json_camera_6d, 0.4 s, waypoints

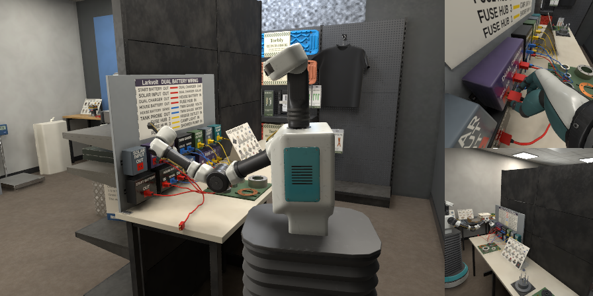R -300 59 1584, -49 74 46, 46 -23 86, 10, tips 16 29 124, 17 63 125, 7 45 63, -10 43 56, -22 41 51. Base. Camera 1453, -2 -98 -21
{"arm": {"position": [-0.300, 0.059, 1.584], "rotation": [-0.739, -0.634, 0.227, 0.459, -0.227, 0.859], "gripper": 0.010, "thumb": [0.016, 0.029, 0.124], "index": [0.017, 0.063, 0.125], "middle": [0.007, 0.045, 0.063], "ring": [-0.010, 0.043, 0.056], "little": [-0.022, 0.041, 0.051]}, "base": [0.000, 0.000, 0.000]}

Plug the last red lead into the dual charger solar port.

{"arm": {"position": [-0.306, 0.057, 1.584], "rotation": [-0.739, -0.634, 0.226, 0.457, -0.226, 0.860], "gripper": 0.000, "thumb": [0.020, 0.056, 0.113], "index": [0.020, 0.034, 0.112], "middle": [0.007, 0.045, 0.063], "ring": [-0.011, 0.042, 0.056], "little": [-0.021, 0.041, 0.051]}, "base": [0.000, 0.000, 0.000]}
